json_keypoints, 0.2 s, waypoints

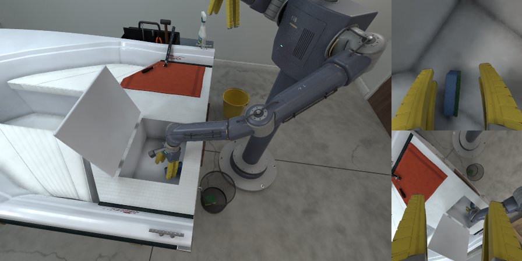R 429 -124 1297, 0 0 -100, -8 100 0, 110. L 798 116 740, 33 12 -94, 20 -98 -6, 85. Camera 893 575 1630, -30 -55 -78, -90 42 5
{"right": {"points": [429.2, -123.6, 1417.0, 434.2, -188.4, 1297.0, 424.2, -58.7, 1297.0]}, "left": {"points": [758.7, 100.9, 852.4, 808.3, 64.6, 736.8, 787.9, 166.9, 743.2]}}

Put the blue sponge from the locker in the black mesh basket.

{"left": {"points": [758.1, 99.7, 831.2, 808.5, 63.9, 715.9, 787.5, 165.7, 722.1]}}
